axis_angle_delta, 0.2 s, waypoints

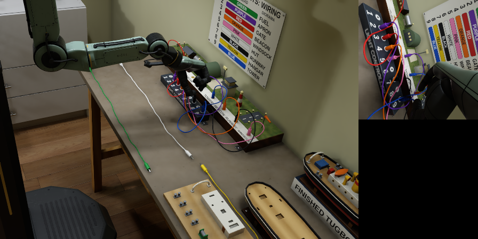R 594 -101 108, 26 -49 -83, 92 39 5, 11, tips 22 35 129, 23 78 131, 8 52 89, -13 48 79. Base. Camera -91 -1141 916, 41 69 -60, 89 -44 10

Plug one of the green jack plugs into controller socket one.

position: -1.8 -1.1 -0.1; rotation: 0.15 0.08 -0.98 12.2; thumb: 0.0 0.0 0.0; index: 0.0 0.0 0.0; middle: 0.0 0.0 -0.1; ring: 0.0 0.0 0.0
base: 0.0 0.0 0.0
